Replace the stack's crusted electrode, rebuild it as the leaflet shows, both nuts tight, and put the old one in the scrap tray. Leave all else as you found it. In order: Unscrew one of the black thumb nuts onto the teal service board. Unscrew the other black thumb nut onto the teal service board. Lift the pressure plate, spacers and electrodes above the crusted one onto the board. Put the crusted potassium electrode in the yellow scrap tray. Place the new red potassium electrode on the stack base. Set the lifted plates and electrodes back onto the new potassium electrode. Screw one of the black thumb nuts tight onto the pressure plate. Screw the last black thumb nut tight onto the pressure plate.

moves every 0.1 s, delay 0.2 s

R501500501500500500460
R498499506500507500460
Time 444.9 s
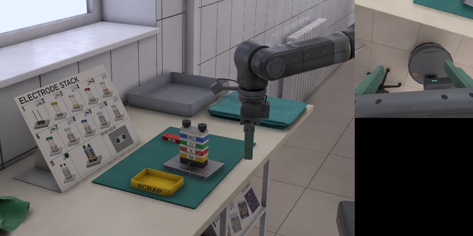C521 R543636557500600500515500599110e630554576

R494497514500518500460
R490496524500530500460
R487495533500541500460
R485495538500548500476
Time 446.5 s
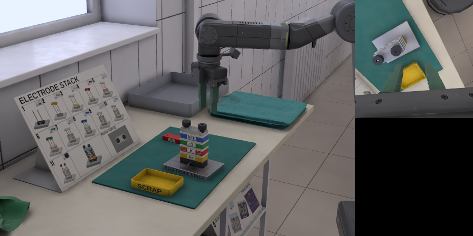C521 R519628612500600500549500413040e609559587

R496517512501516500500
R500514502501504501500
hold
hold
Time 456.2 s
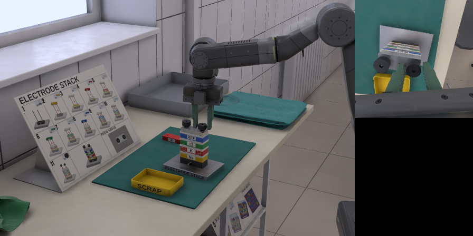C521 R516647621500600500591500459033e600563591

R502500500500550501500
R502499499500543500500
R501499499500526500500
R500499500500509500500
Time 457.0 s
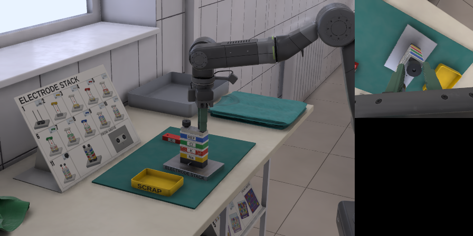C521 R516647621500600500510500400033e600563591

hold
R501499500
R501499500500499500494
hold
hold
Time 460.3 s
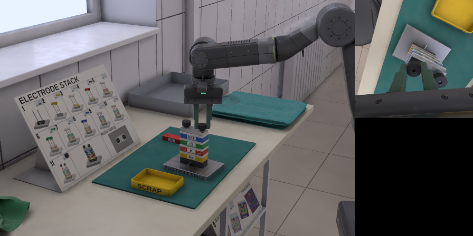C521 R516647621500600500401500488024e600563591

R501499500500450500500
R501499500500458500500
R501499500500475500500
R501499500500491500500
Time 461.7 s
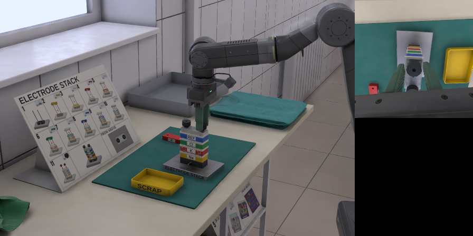C521 R516647621500600500459500409033e600563591

R501500500500538500500
R501499500500549500500
R501499500500554500500
R501499500500556500500
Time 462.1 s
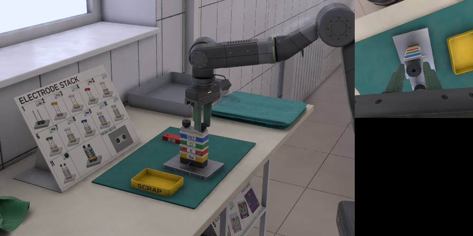C521 R516647621500600500427500431033e600563591

R501499500500557500500
R501499499500557500500
R501500499500557500500
R501500500500557500500
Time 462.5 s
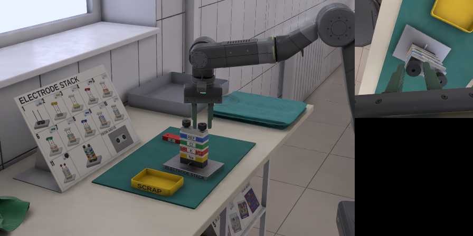C521 R516647621500600500401500511033e600563591

R501499500500557500500
R501499500500557500500
R501499500500557500500
R501499500500557500500
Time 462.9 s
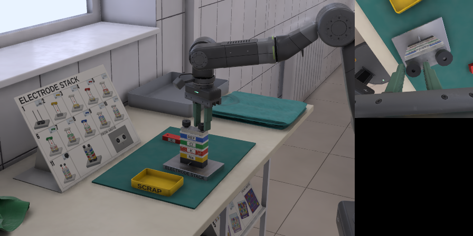C521 R516647621500600500444500583033e600563591

R501499500500557500500
R501500499500557500500
R501500499500556500500
R501499500500556500500
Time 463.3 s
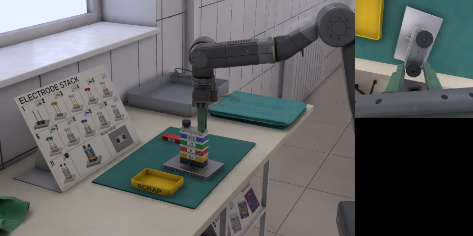C521 R516647621500600500528500596033e600563591

R501499500500557500500
R501499500500557501500
R501499499500557501500
R501499500500557500500
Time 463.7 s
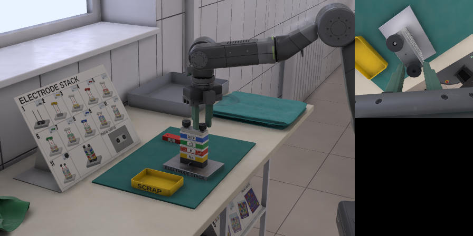C521 R516647621500600500586500551033e600563591

R501500500500557500500
R501500500500557500500
R501499499500556500500
R501499500500552501500
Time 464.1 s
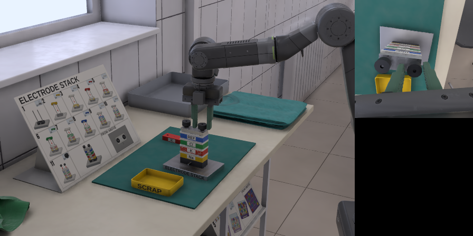C521 R516647621500600500594500466033e600563591

R501499500500545501500
R501499500500527500500
hold
hold
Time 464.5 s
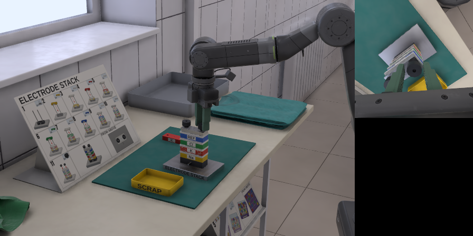C521 R516647621500600500539500408033e600563591

hold
R501499499500500500494
hold
hold
R501499500500500500494
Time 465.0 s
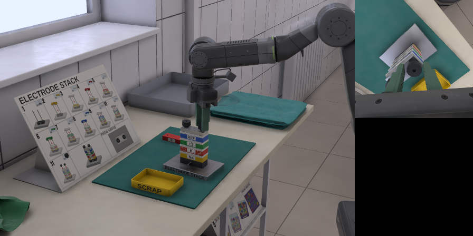C521 R516647621500600500536500407033e600563591

hold
R501499500500500500494
R501499500500499500500
R501499500500494501500
R501499500500486500500
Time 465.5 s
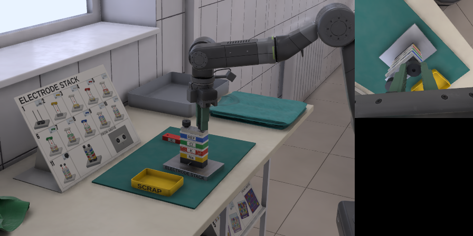C521 R516647621500600500536500407025e600563591

R501499500500473500500
R501499500500461500500
R501499500500452500500
R501499500500446500500
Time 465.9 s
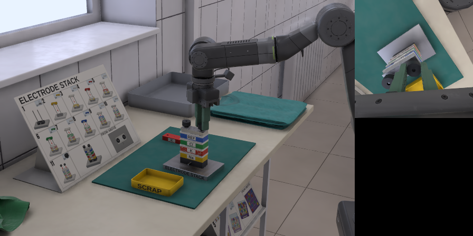C521 R516647621500600500556500417024e600563591

R501499501500444500500
R501499501500444500500
R501499501500445500500
R501499501500445500500
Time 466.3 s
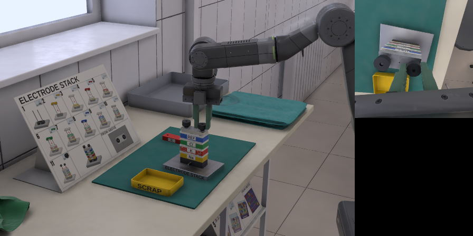C521 R516647621500600500598500482024e600563591

R500499500500444500500
R500499500500444500500
R500499500500444500500
R500499500500444500500
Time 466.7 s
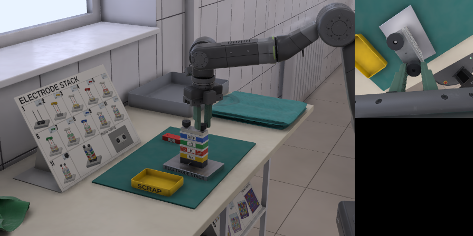C521 R516647621500600500579500562024e600563591

R500499500500444500500
R500499500500444500500
R500499500500444500500
R500499500500444500500
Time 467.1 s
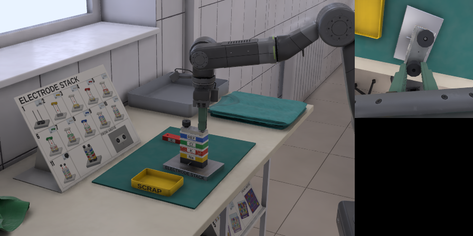C521 R517647621500600500505500600024e600563591

R500499500500444500500
R500499499500444500500
R500499499500444500500
R500499499500444500500
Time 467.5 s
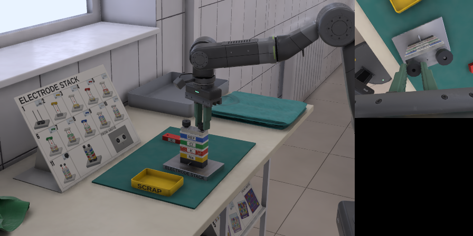C521 R516647621500600500428500569024e600563591

R500499499500444500500
R500499499500445500500
R501499499500445500500
R501499499500445500500
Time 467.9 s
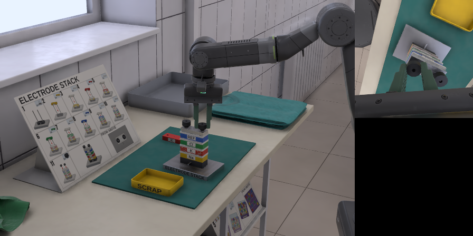C521 R516647621500600500400500501024e600563591

R501499499500448500500
R501499499500456500500
R501499499500474500500
hold
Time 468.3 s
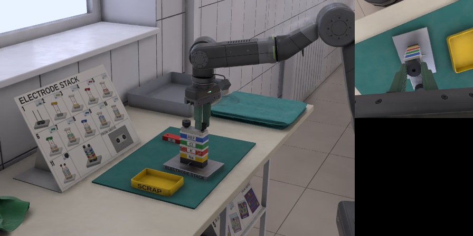C521 R516647621500600500439500421024e600563591

hold
R501499500500500500500
hold
R501499499500500500510
R501499499500500500509
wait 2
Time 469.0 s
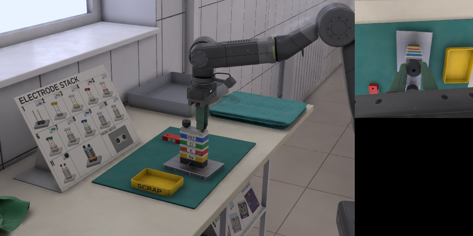C521 R516647621500600500459500409024e600563591

hold
hold
R501500500500503500500
R501500500500519500500
R501499500500537500500
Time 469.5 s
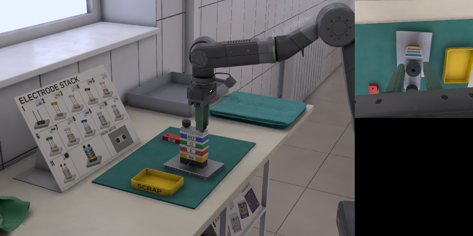C521 R516647621500600500459500409033e600563591

R501499500500549500500
R501499500500555500500
R501499500500557500500
R501499500500557500500
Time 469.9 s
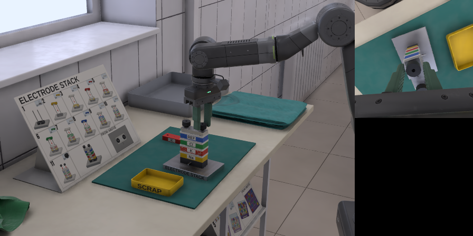C521 R516647621500600500421500439033e600563591

R501500500500557500500
R501500500500557500500
R501499499500557500500
R501499499500557500500
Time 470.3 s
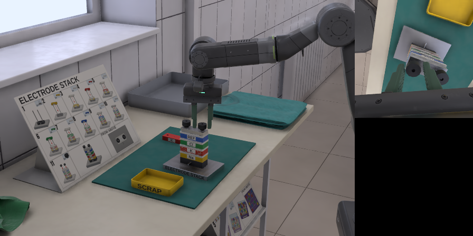C521 R516647621500600500401500511033e600563591

R501499500500557500500
R501499500500557500500
R501499500500557500500
R501500500500557500500
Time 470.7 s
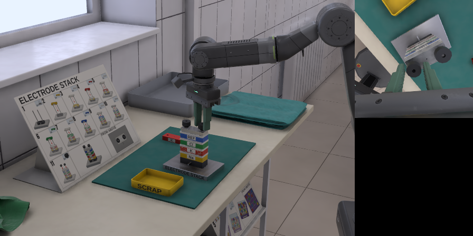C521 R516647621500600500454500589033e600563591

R501500500499557500500
R501499499499557500500
R501499499500557500500
R501499500500556500500
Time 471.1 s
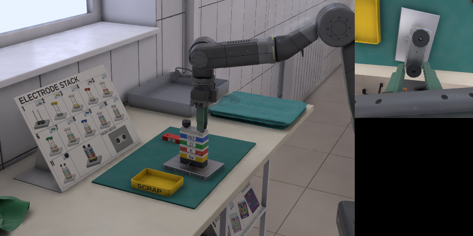C521 R516647621500600500538500592033e600563591

R501499500500556500500
R501499500500557500500
R501500499500557500500
R501500500500557500500
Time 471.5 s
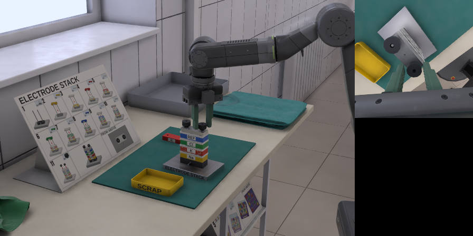C521 R516647621500600500591500541033e600563591

R501499500500557500500
R501499500500556500500
R501499499500552500500
R501499500500545500500
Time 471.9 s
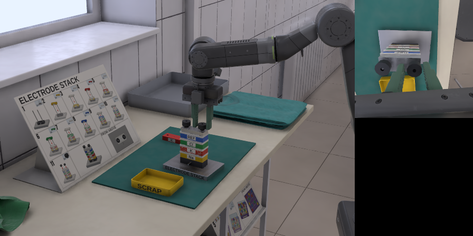C521 R516647621500600500585500447033e600563591

R501499500500527500500
hold
hold
hold
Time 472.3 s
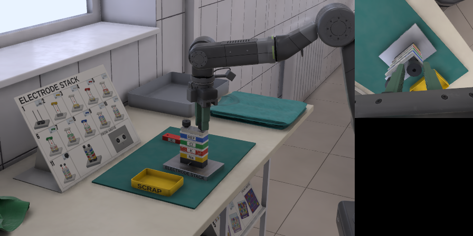C521 R516647621500600499536499407033e600563591

R501500500501500501494
R501500500501499501500
R501499499500494500500
R501499499500487500494
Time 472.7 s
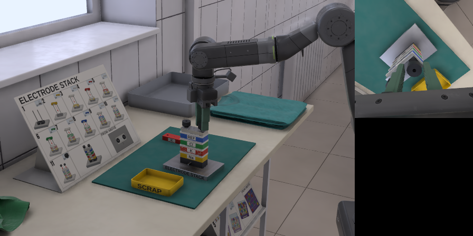C521 R516647621500600500536500407033e600563591

R501499500500473500500
R501499500500460500494
R501499500500452500500
R501499500500447500500
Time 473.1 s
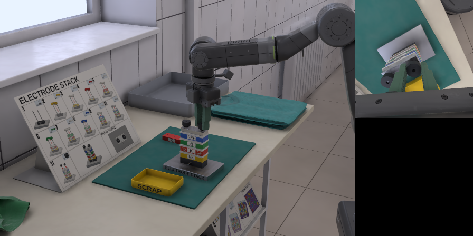C521 R516647621500600500563500422025e600563591

R501499500500444500500
R501499500500444500500
R501499500500444500500
R501499500500444500500
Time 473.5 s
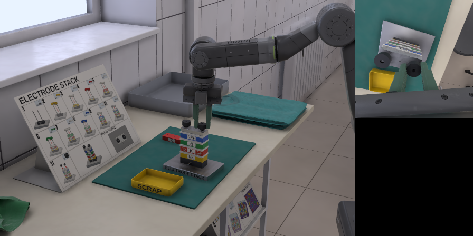C521 R516647621500600500598500481025e600563591

R501499500500444500500
R501499500500444500500
R500499500500444500500
R500499500500444500500
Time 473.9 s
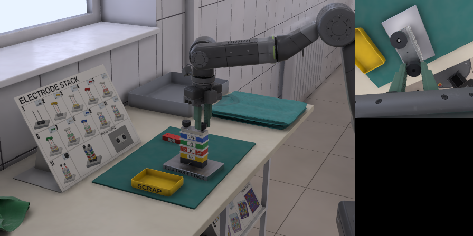C521 R516647621500600500571500570025e600563591

R500499500500444501500
R500499500500444501500
R500499500500445500500
R500499500500445500500
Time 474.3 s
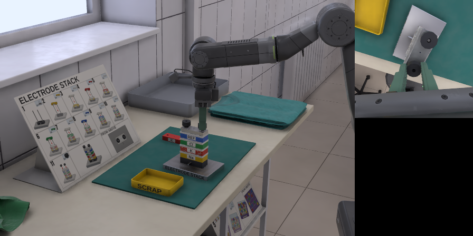C521 R516647621500600500494500600025e600563591

R500499499500444500500
R500499499500444500500
R501499499500444500500
R501499499500444500500
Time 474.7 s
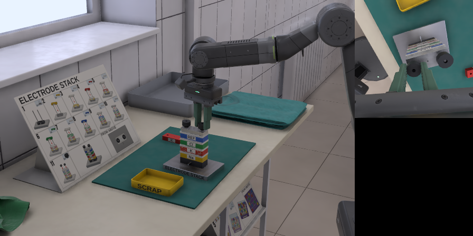C521 R516647621500600500428500569025e600563591

R501499499500444500500
R501499499500444500500
R501499499500444500500
R501499499500445500500
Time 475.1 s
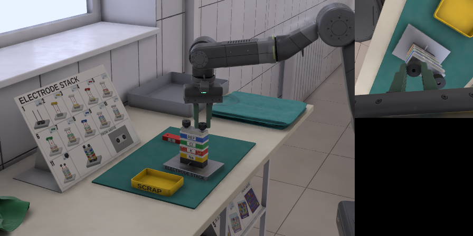C521 R516647621500600500400500491025e600563591

R501499499500449500500
R501499499500456500500
R501499499500474500500
R501499499500491500500
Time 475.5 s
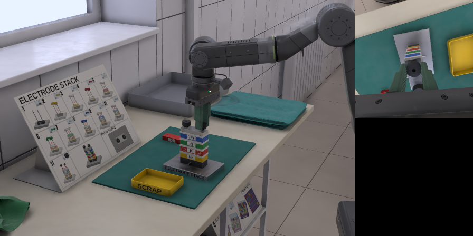C521 R516647621500600500439500421025e600563591

hold
hold
R501499500500500500510
R501499500500500500509
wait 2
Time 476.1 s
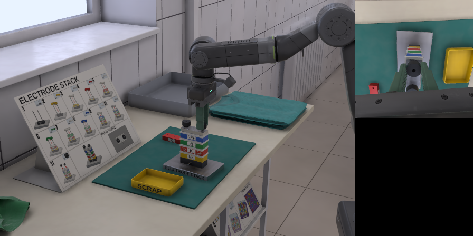C521 R516647621500600500459500409025e600563591

hold
hold
R501500499500503500500
R501500499500518500500
R501499500500535501500
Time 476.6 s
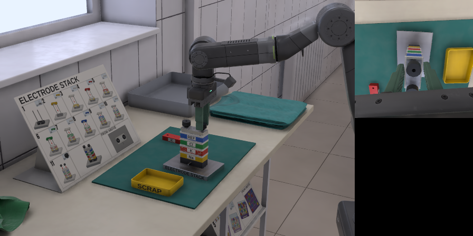C521 R516647621500600500459500409035e600563591

R501499500500546501500
R501499500500551500500
R501499500500553500500
R501499500500553500500
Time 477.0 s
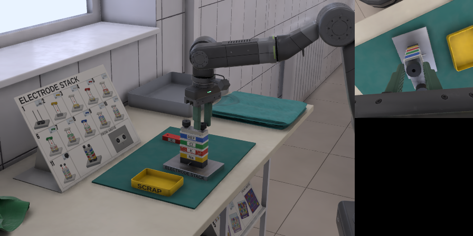C521 R516647621500600500423500437034e601563591

R501499499500553500500
R501500499500553500500
R501500500500553500500
R501499500500553500500
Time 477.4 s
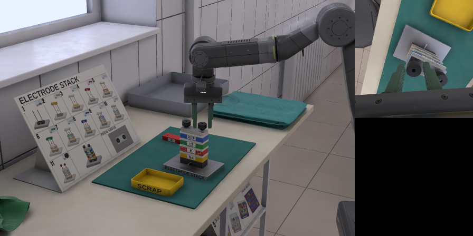C521 R516647621500600500401500513034e600563591

R501499500500553500500
R501499500500553501500
R501499500500553501500
R501499500500553500500
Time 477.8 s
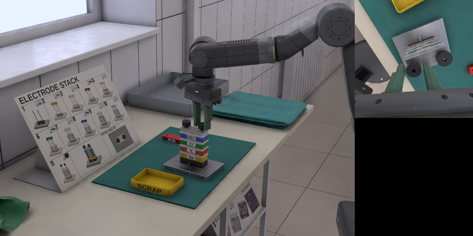C521 R516647621500600500441500581034e600563591

R501500499499553500500
R501500499499553500500
R501499500500553500500
R501499500500553500500
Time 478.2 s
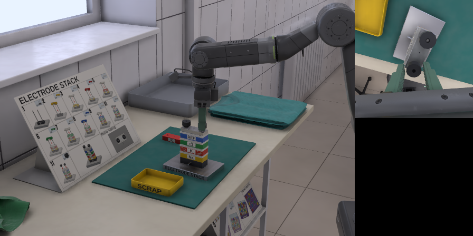C521 R516647621500600500518500598034e600563591

R501499500500549500500
R501499500500541500500
R501499499500524500500
R501499499500509500500
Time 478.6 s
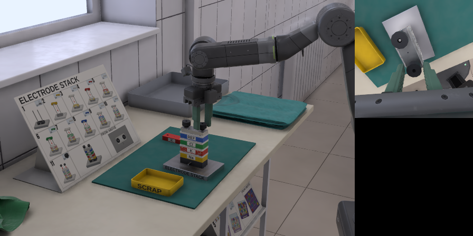C521 R516647621500600500582500557034e600563591

hold
R501500500
hold
hold
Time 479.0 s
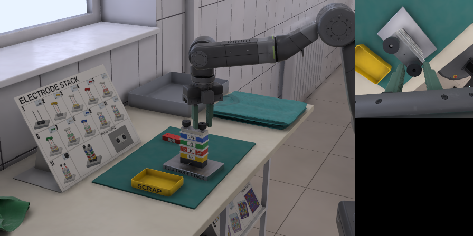C521 R516647621500600500593500537034e600563591

R501499500500499501494
hold
R501499500500500500500
hold
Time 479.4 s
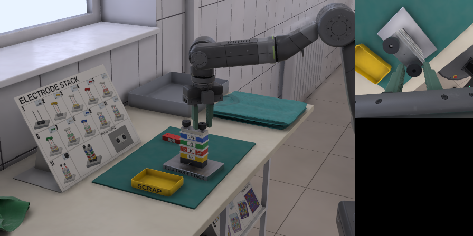C521 R516647621500600500593500537034e600563591

R501499500500500500494
hold
R501499499500500500494
hold
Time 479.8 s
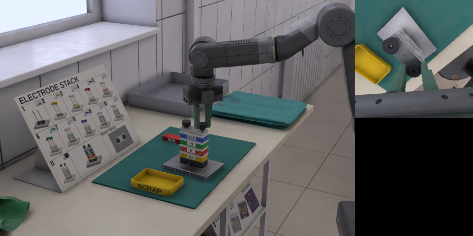C521 R516647621500600500593500537025e600563591

R501499499500497500500
R501499499500491500500
R501499499500479500500
R501498499500465500500
R501498499500454500500
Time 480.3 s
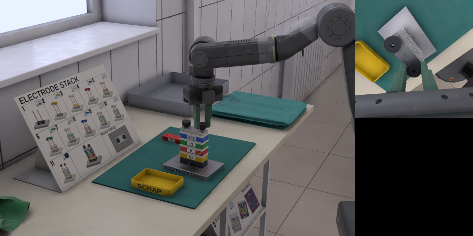C521 R516647621500600500588500547025e600563591

R501497499500447500500
R501497499500444500500
R501496499500443500500
R501496499500442500500
